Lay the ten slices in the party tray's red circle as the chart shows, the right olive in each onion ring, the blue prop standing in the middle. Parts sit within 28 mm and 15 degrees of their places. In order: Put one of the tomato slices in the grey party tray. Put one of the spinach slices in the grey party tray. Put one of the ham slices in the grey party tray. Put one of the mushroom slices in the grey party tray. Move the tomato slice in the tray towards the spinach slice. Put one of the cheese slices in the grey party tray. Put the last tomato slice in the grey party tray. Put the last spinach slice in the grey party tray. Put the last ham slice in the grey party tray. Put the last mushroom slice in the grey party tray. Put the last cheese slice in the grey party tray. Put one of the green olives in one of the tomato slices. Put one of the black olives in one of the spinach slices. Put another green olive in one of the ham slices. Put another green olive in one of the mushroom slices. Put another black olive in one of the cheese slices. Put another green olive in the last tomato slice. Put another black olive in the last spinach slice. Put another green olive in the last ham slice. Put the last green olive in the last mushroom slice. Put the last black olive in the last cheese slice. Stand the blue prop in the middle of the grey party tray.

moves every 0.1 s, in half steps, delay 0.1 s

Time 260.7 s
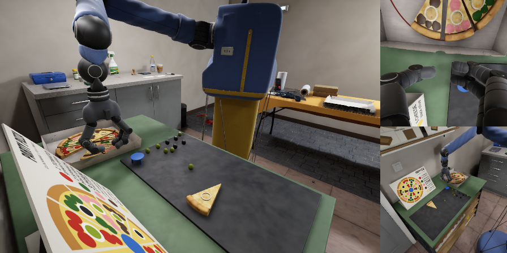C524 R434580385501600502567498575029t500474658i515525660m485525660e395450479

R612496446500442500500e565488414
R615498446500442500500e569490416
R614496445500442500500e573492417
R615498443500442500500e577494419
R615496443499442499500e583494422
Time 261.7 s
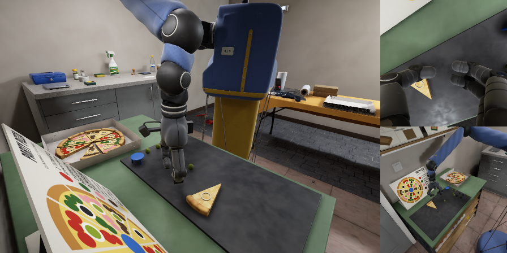C524 R493580354499600503467497594029t500474658i515525660m485525660e438443435

R594504456499442499500e591500450
R571510467497450500500
R548518478497462500500
R527520488500474500500
R513508496
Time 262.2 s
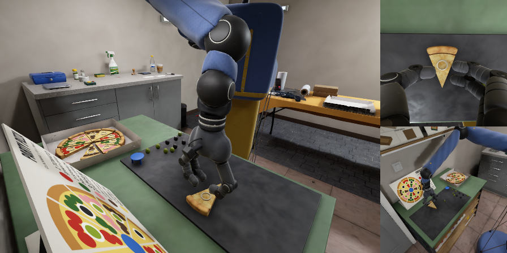C524 R512584344498600502429497571029t500474658i515525660m485525660e459442423

hold
R503496503497500500500
hold
hold
R503506503
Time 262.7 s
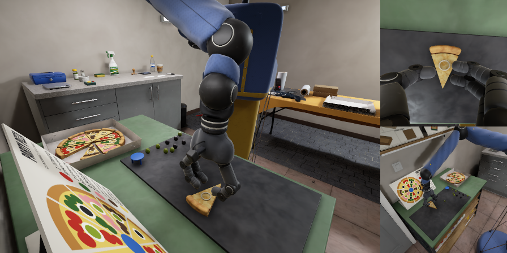C524 R513584344498600502427498569029t500474658i515525660m485525660e461443422

R503516503
R503522503
R503522503
R503520503500498500500
R501518501
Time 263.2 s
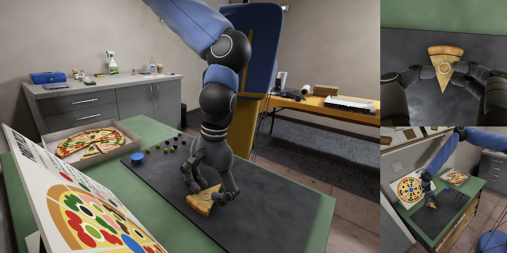C524 R513590344498600502427498568029t500474658i515525660m485525660e461446421

R501510501
R501502501
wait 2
Rt500508500i500492500m500495500
Rt500510500i500490500
Rt500504500i500495500
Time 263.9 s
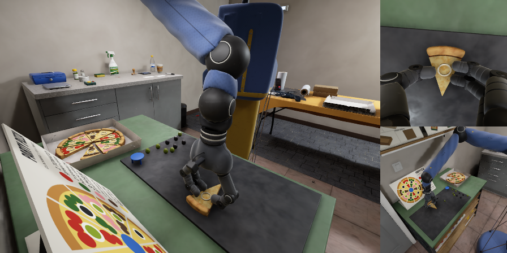C524 R513591344498600502427498568023t500477658i515522660m485523660e461448421

Rt500497501i500500499m500495500
Ri500500499m500495500
Rt500498500i500499500m500501500
Rt500501500i500498500m500500499
Rt500503499i500496499m500499499
Rt500504499i500496499m500497499
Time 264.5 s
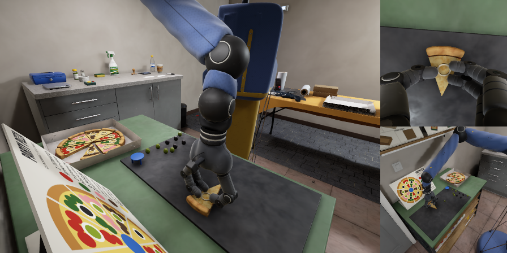C524 R513591344499600502427498568018t500478658i515519660m485519659e461448421

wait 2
Ri500495499
Ri500495498m500497499
hold
R501498501
hold
R503494500
R503486500
R501474501
R497456506t500505498m500497499
R487444510
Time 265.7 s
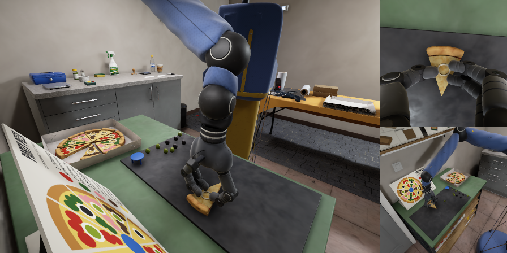C524 R513589344498600502427498568017t500478659i515518660m485518660e460446422

R459444521500498500500
R427454535500494500500
R401472544500488500500e432468547
R392488550503486500500e430476549
R388494551503486500500e427484552
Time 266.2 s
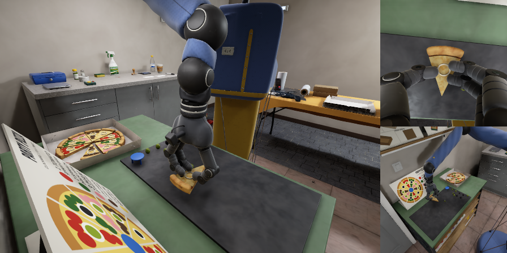C524 R498578351498600501424498564017t500478659i515518660m485518660e448436431

R386496552501484501500e426486556
R388498551501484501500e430488557
R386496552501484501500e433490557
R388496551501486501500e436492560
R388496551500486500500e439492560
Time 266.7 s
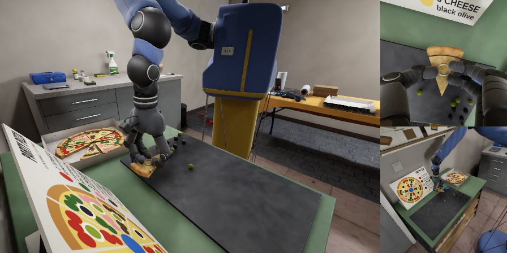C524 R468577365498600501415498553017t500478659i515518660m485518660e429430447

R391498551500486500500e443496559
R392496550501486501500e427522566
R392498550501484501500e407562577
R393500548501486501500e400586584
R389498550500486503500e404596588
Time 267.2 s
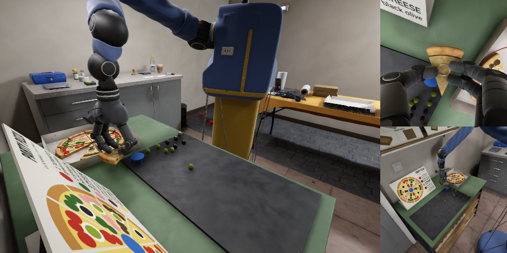C524 R438577378499600501409498541017t500478659i515518660m485518660e409434467

R388498551500484503500e424574583
R386498552501484501500
R391500551501486501500
R402508546501486501500
R418520539500484503500
